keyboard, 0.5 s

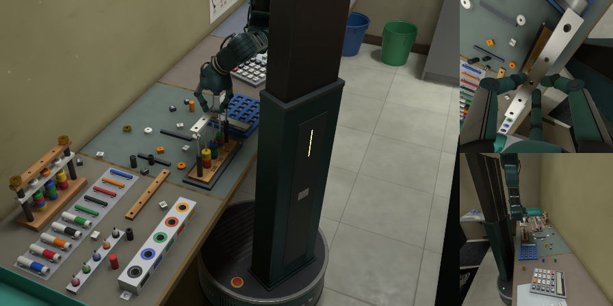R -43 810 1185, -6 100 4, 90 7 -44, 23, tips 0 -27 152, 14 8 149, -14 8 149. Base. Camera 1008, 0 63 77, 100 0 0

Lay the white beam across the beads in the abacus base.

> d2 f1 s3 x15
